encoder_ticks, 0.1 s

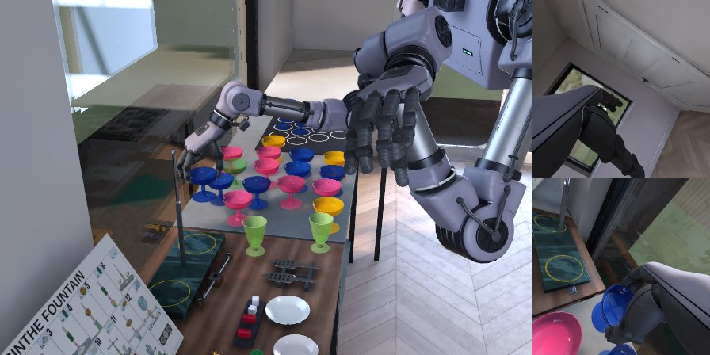R joints 18 8 86 18 -69 -16, 581 -298 123, 0 0 -100, 97 25 0, 64, tips 15 9 124, 24 88 125, 5 88 125, -11 40 59, -27 38 54. L joints 20 19 138 -39 -109 8, 387 465 476, 10 57 -81, -68 -56 -48, 96, tips 15 12 123, 26 -105 124, 5 -106 125, -16 -106 122, -40 -102 103. Torso joints 740. Base. Camera 607 1043 762, -13 -89 -44, -99 15 -1
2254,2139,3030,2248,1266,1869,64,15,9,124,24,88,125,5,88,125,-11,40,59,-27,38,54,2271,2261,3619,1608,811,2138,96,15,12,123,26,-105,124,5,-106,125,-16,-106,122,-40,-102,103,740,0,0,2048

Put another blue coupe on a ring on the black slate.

2263,2146,3080,2251,1208,1886,50,16,24,123,23,78,125,5,81,124,-11,41,58,-27,38,53,2271,2260,3619,1608,811,2138,96,15,12,123,26,-105,124,5,-106,125,-16,-106,122,-40,-102,103,740,0,0,2048
